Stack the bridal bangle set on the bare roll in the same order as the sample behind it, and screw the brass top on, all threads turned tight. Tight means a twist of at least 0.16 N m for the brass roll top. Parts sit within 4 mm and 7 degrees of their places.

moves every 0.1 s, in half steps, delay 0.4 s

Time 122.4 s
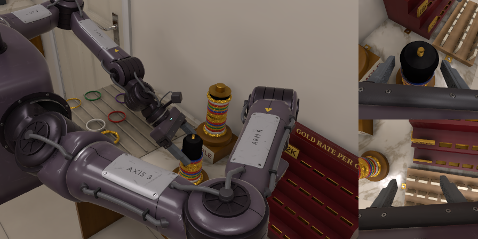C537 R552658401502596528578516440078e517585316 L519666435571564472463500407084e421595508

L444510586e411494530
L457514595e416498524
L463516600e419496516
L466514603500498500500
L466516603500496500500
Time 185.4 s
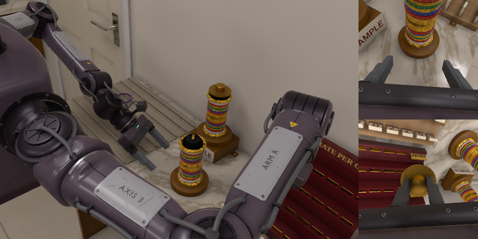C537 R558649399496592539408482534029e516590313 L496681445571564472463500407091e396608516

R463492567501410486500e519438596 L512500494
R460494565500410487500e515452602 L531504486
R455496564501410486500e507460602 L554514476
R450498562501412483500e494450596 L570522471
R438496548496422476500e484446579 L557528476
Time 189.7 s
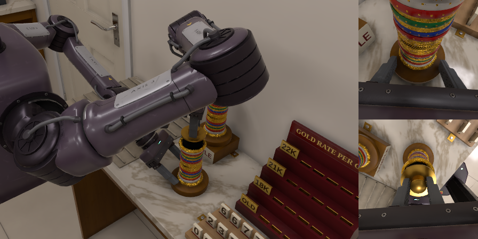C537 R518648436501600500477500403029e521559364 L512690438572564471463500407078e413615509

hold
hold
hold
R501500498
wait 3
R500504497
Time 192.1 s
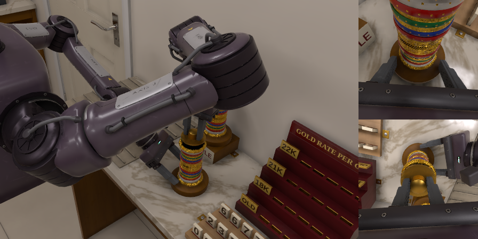C537 R517651435499600500429500570029e522561364 L512690438572563471463500407077e413615509

R507496498500612497500
R506496495498610499500e496494505
R506496495500610500500e495492504
R506496495498612499500e500500503
R505496494498612499500e498496506
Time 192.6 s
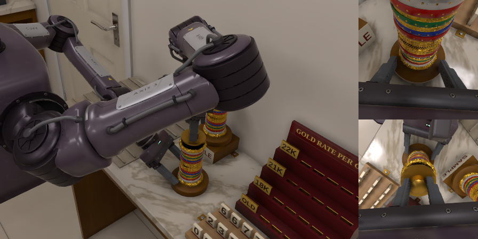C537 R517651436500600500525500597029e522562364 L512690438572563472463500407078e414615509

R505496494498610499500e499500504
R503496492498610499500e499500504
R503496492500612500500e496496505
R502498494499604502510e499500504
R501496493499570502500
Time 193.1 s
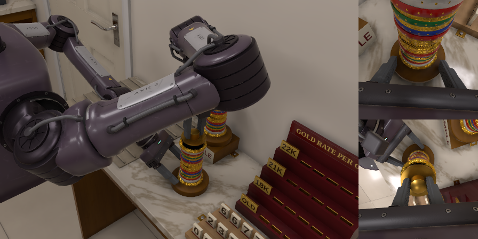C537 R517651436500600501596500527029e522561364 L512690438572563472463500407077e413615509

R501496493500534500500
R501498496500512500500
hold
hold
hold
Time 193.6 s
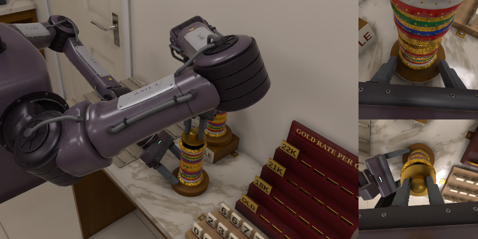C537 R518651436500600501584500446039e522562363 L512690438572564472463500407077e413615509

hold
hold
R498498499500454500500
R498498499500406500500
R498498499498390499500e488478509
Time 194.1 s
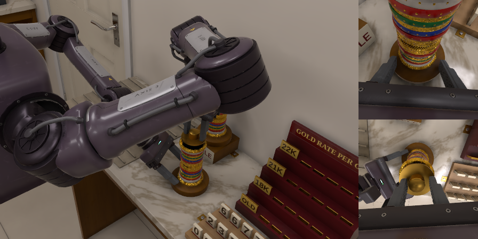C537 R518651436500600500583500444039e522562364 L512690438572564472463501407078e414615509

R498498499498390499500
R498496499500392500500
R498498499500390500500e486480505
R500500500500390500500
R498500499500390500500
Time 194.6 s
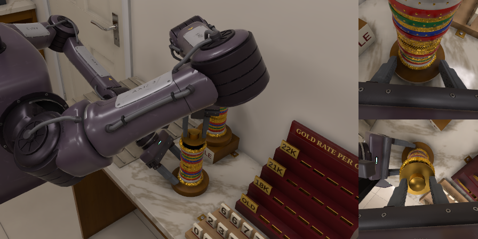C537 R518651436500600500599500517039e520558364 L512690438572564472463501407078e414615508

R498498499500390500500e499496502
R500498500500390500500
R500500500500392500500e503504502
R498500499501392498500
R500500497500390500500e504506501
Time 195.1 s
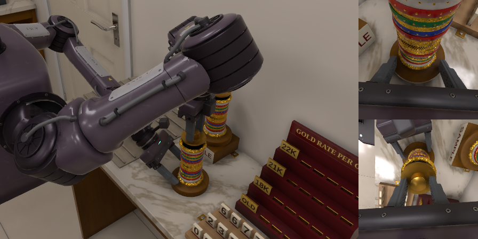C537 R518650435500600500534500594039e518554365 L512690438572564472463501407078e414615509

R500498500500390500500
R500500500500390500500e500502503
R498500499500390500500
R498498499500390500500e499498504
R498498499500390500500e503504502
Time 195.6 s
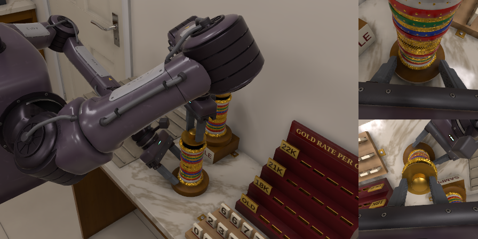C537 R518651436500600500436500577039e518554365 L512690438572564472463501407078e414615509

R498500499500390500500
R500500500500390500500e503504502
R500498500500392500500
R500500500500392500500e502504504
R498500499500390500500
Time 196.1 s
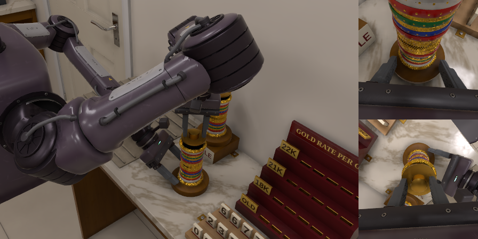C537 R518651435500600500401500483039e517554365 L512690438572564472463501407078e414615509

R498500499500396500485
R498498499500430500500
R498498499500468500500
R498500499500490500500
hold
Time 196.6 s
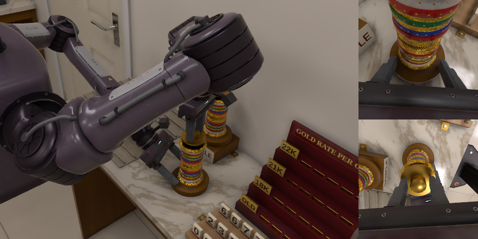C537 R518651436500600500464500407039e517553365 L512690438572564472463501407078e414615509

hold
hold
R500500497500500500492
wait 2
R500500497500548500500
R500500497500594500500
R500500497500608500500
R498500499500610500500
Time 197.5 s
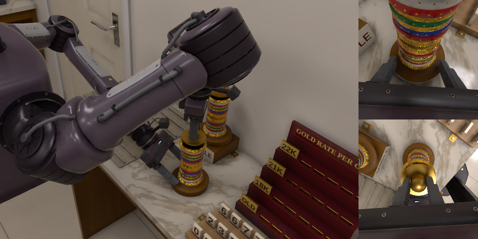C537 R518650436500600500478500402029e516552365 L512690438572564472463501407078e414615508

R498500499500610500500
R500500500502610501500
R500500500502610501500e510518500
R501500498500610500500
R503500500500610500500e499502504
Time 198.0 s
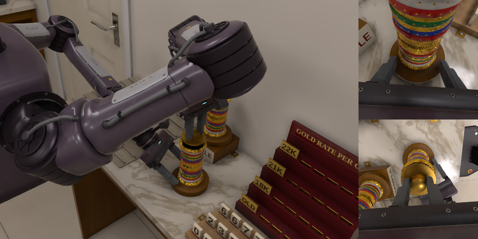C537 R518651436500600500411500455029e520558364 L512690438572564472463501407077e414615508

R503502500500610500500e498498506
R503502500500610500500e502504504
R504502498500610500500e498496503
R504502498500610500500
R504502498501610498500e500500503
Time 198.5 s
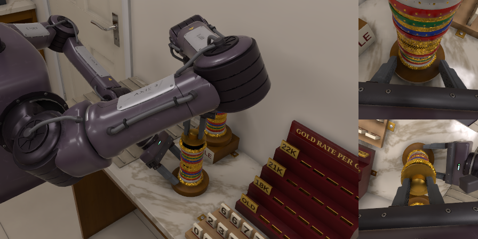C537 R517651436500600500416500554029e522561364 L512690438572563472463501407077e414615508

R505502496501610498500e498496503
R505502496500610500500
R505502496500610500500e499500504
R505502496498610499500e496494505
R505502494498610499500
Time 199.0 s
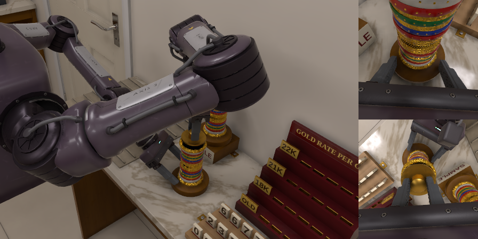C537 R517651436500600500505500600029e522561364 L512690438572563472463501407078e414615508

R505502494498610499500e500500503
R503502492498610499500e498494506
R503502492498610499500e501502506
R502502494500610500500e498498506
R502502494500604500510
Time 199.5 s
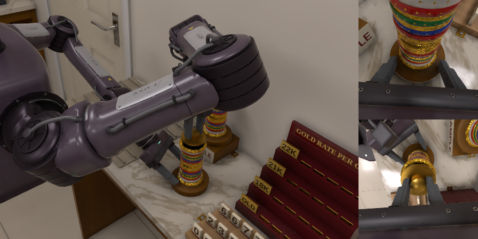C537 R517651436500600501589500546029e522561364 L512690438572563472463501407078e414615508

R501502493499570502500
R501502493499532502500e499502504
hold
R498500499500502500500
hold
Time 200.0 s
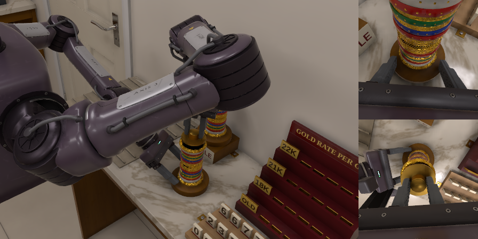C537 R518651436500600501587500451029e522562364 L512690438572564472463501407078e414615509

hold
hold
hold
R500498497500452500500
R500498497500406500500
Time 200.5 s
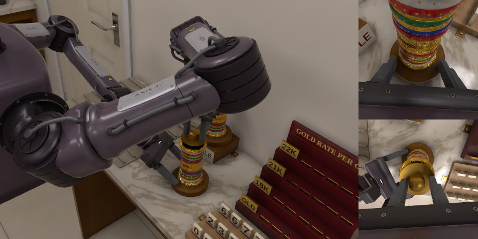C537 R518651436500600500583500444039e522562364 L512690438572564472463501407078e414615509

R498498499500392500500e489480507
R497498500500390500500
R500496500501390498500
R498498499500390500500e487480507
R498500499500390500500
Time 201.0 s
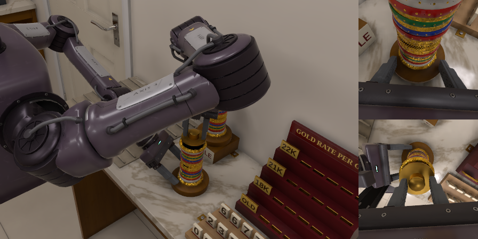C537 R518651435500600500600500496039e521559364 L512690438572564472463501407078e413615509

R498500499501392498500e495494506
R500500500501392498500
R500500500500390500500e501502506
R498498499498390499500
R500498497500390500500e499500504
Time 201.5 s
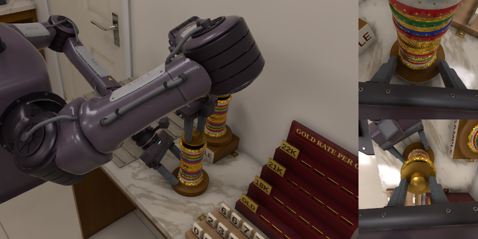C537 R518651436500600500554500584039e518555365 L512690438572564472463501407078e414615508

R498498499500390500500e504508501
R500500500500390500500
R500500500500390500500e502504504
R498500499501390498500
R498500499501392498500e502502501
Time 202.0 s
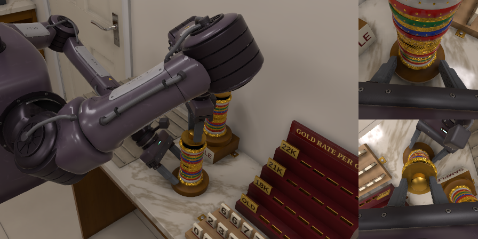C537 R518651435500600500454500589039e518555365 L512690438572564472463501407077e414615509

R498498499500392500500
R500498500500390500500e499498504
R500500500500390500500e503506502
R500500497500390500500
R498500499500390500500e502504504
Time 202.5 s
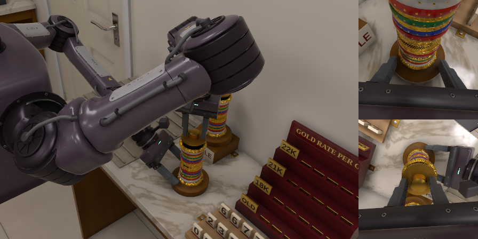C537 R518651435500600500400500505039e518554365 L512690438572564472463501407077e414615509

R498498499500390500500
R500500500500396500485
R500500500498430499500
R498500499498468499500
hold
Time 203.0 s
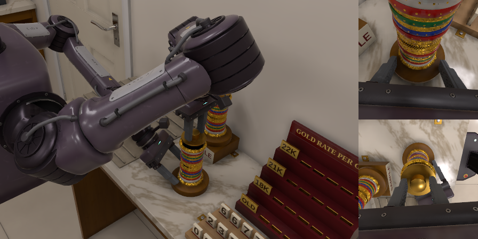C537 R518651435500600500447500415039e518554365 L512690438572564472463501407078e414615509

hold
hold
hold
R500498497500500500493
R500498497500500500504
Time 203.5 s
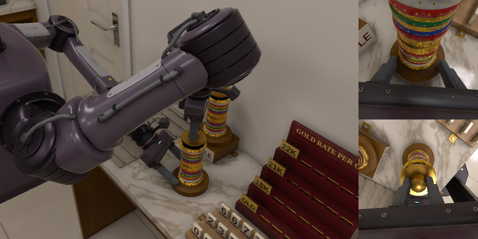C537 R518651436500600500478500403029e517553366 L512690438572564472463501407078e414615508

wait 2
R500498497500546500500
R500500497502594501500
R500500497502610501500
R498500499500610500500
R498500499500610500500
R500500500500608500500e509516502
R500500500500610500500
R501500498500610500500
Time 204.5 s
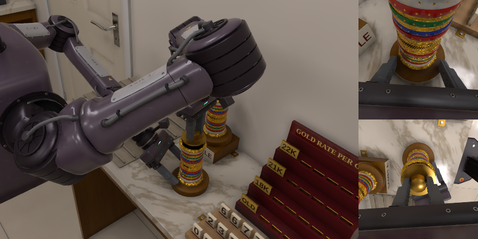C537 R518651436500600500422500437029e520558364 L512690438572564472463501407077e414615509

R503500500500610500500e500502503
R503500500500610500500e496494505
R503500500501610498500e500502503
R504500498501610498500e499498504
R504500498500610500500
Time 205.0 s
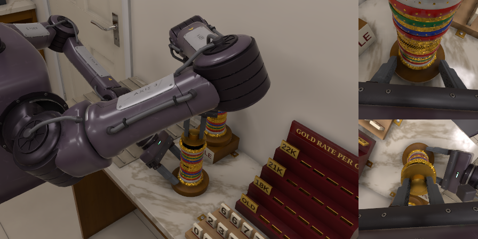C537 R517651435500600500406500535029e522561364 L512690438572564472463501407078e414615508

R504500498500610500500e502506504
R505500496498610499500e496494505
R505500496498610499500
R505500496498610499500e499498504
R504500495498610499500e496494505
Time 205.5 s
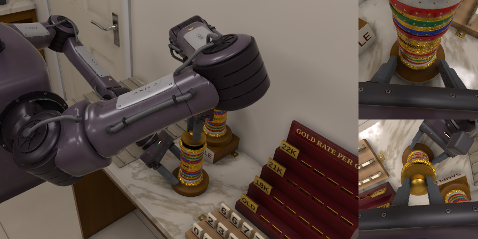C537 R517651436499600500484500599029e522562364 L512690438572563472463501407078e414615508

R505502494498610499500e499502504
R505502494498610499500e496496505
R503502492498610499500e498496506
R503502492498610499500e505508504
R502502494499610502500e499500504
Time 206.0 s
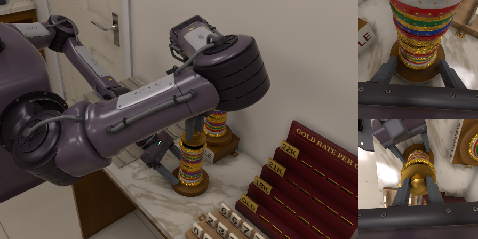C537 R517651436500600501577500563029e522562364 L512690438572563472463501407078e414615508

R502502494499604502510
R501502493498570499500e501502506
R501502493498532499500
R501502493499510502500
hold
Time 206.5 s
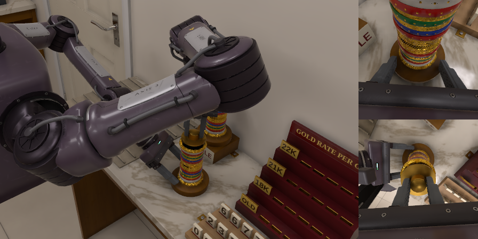C537 R518651436500600501594500465029e522562364 L512690438572563472463501407078e414615509

R498498499500500500500
hold
hold
R500500500
hold
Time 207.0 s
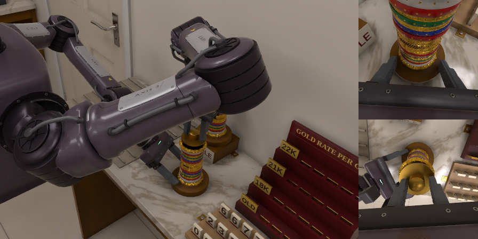C537 R518651435500600500583500444039e522562364 L512690438572564472463501407077e413615509

hold
hold
R498498499500454500500
R498498499500406500500e491482505
R498498499500392500500
R498496499501390498500
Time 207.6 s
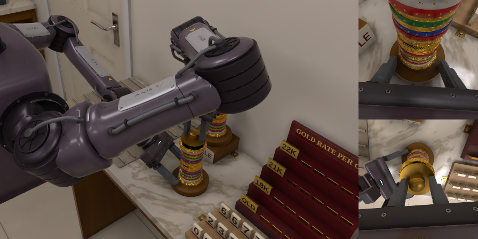C537 R518651436500600500583500444039e522562364 L512690438572564472463501407078e414615509

R498498499501390498500e487480507
R498500499498390499500
R500498500498390499500
R500498500500392500500e498498503
R498500499500392500500
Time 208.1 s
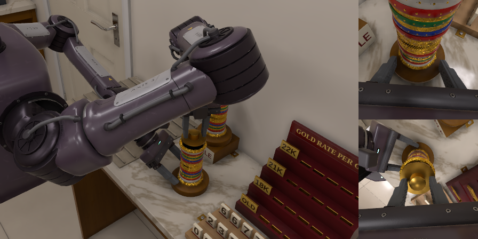C537 R518651435500600500593500537039e519557364 L512690438572564472463501407077e414615509

R498500499500390500500e500500503
R498498499500390500500
R500500500500390500500e499500504
R500500500500390500500e503506502
R500500500500390500500
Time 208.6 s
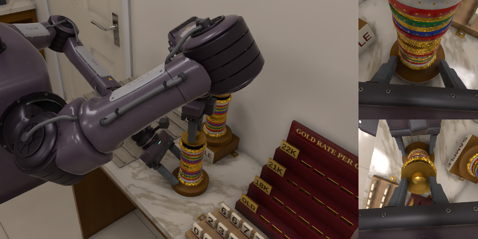C537 R518651435500600500515500599039e518555365 L512690438572564472463501407078e414615509

R498500499500390500500e503504502
R498498499500390500500
R498498499500390500500e504506501
R498500499501390498500
R498500499500390500500
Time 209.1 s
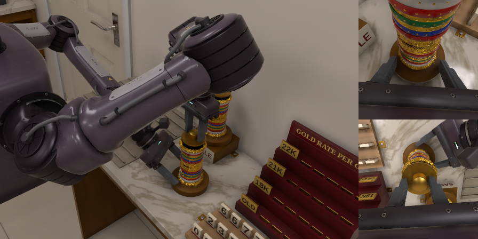C537 R518651436500600500421500562039e518555365 L512690438572564472463501407078e414615508

R498498499500390500500e499502504
R500498500500392500500
R501500498500392500500e503506502
R500500500500390500500
R498500499500396500485
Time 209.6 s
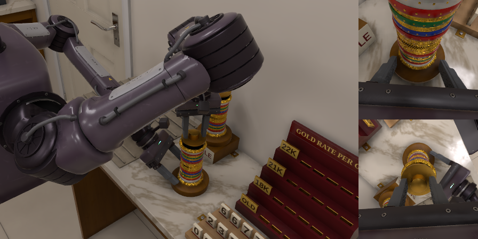C537 R518651436500600500407500463039e518554365 L512690438572564472463501407078e414615508

R498498499500430500500
R498498499500468500500
hold
hold
hold
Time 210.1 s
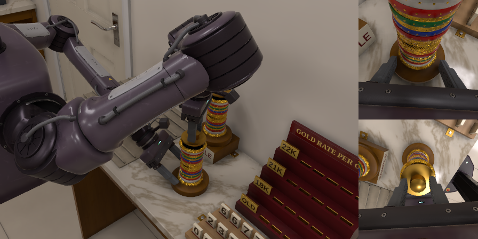C537 R518651435500600500473500404038e517553365 L512690438572564472463501407078e414615509

R500500497500500500492
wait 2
R500500497500544500500
R500500497500590500500
R500500497500606500500
R500500497500604500500
R498502499500604500500
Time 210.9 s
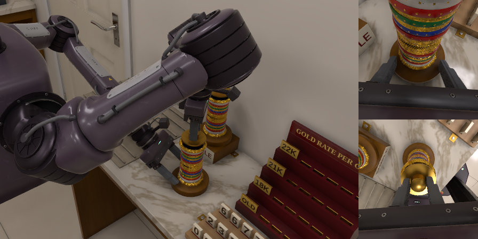C537 R518651436500600501465501406029e517554365 L512690438572563472463501407078e414615509

R500502500500606500500e509516505
R500502500500606500500
R501502498500604500500
R501502498502604501500e507514501
R503502500502606501500e498498503
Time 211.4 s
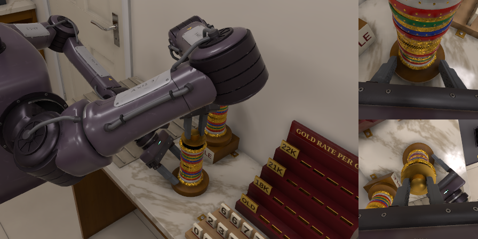C537 R518651436501600500402501479029e521559364 L512690438572564472463501407077e414615508

R503502500500606500500
R503502500500606500500e499500504
R504502498500606500500e498494503
R504502498501606498500
R504502498500606497500e500502503
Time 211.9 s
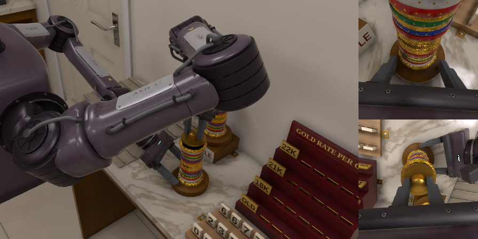C537 R517651436500600500430500571029e522562364 L512690438572563472463501407078e414615508

R505502496500606500500e496496505
R505502496500606500500
R505502496498604499500e502502504
R504502495498604499500e498494506
R504502495498606499500
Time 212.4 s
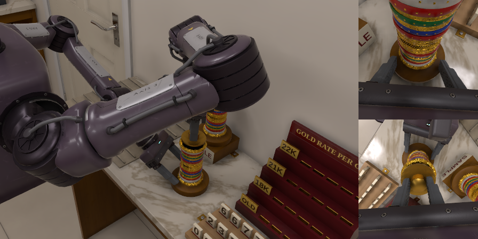C537 R517651436500600501523500597029e522561364 L512690438572563472463501407078e414615508

R504502495498608499500e496494505
R501502496500608500500
R501502498500606500500e503508502
R500502500500600500500e498496506
R502502501501568498500
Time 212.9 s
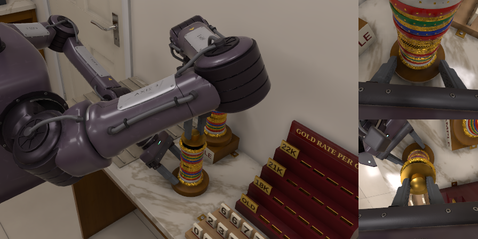C537 R518651436500600500594500534029e522561364 L512690438572564472463501407077e413615509

R503502500501532498500e498496503
R503500500500514500500
R503500500500510500500
hold
hold
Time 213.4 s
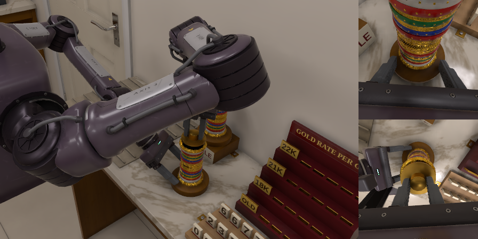C537 R517651435500600500594500465029e522561364 L512690438572564472463501407077e414615508

R500500497500500500500
hold
hold
hold
hold
hold
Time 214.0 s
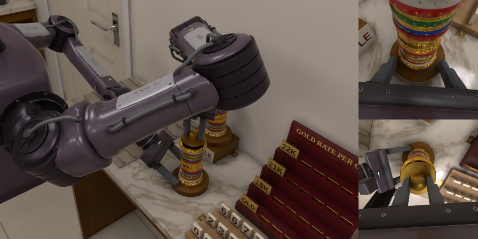C537 R517651436500600500592500461029e522561364 L512690438572564472463501407078e414615508

hold
hold
R500500497500500500521
hold
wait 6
R500486500501496498500 L491500505
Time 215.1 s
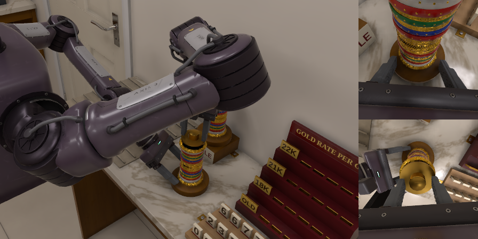C537 R518651435500600500592500461050e522561364 L512690438572564472463501407077e414615509

R502472501501490498500 L481488508
R497458498500480500500 L465470513
R491450495500470500500e480464497 L444458520
R485448491500466500500e472454494 L433458524
R481448488498468499500e475462490 L433464524
R484460488498476499500e485478491 L450476519
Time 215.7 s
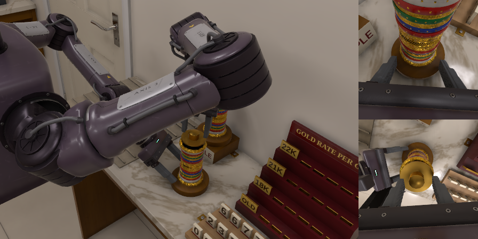C537 R518646435500600500595500469050e520558362 L508687440571564472463500407077e410612511

R487474487500486500500e491488493 L469486511
R493488492500494500500 L486494505
R498496496500498500500
hold
hold
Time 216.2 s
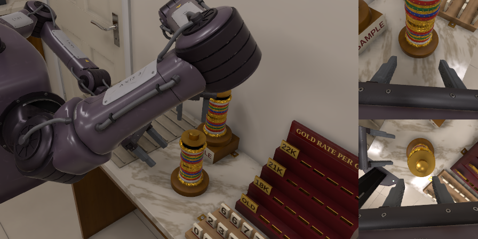C537 R514635433500600500600500494050e515550359 L493679446571564472463500407077e394607516

hold
hold
hold
R497500498
L498500499
